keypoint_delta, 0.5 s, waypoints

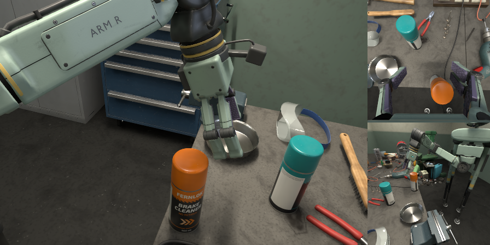R 102 299 389, 41 91 -10, -25 0 -97, 97. Camera 522, 4 59 81, 100 -7 0

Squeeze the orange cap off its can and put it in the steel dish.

R434494484488508499470507495
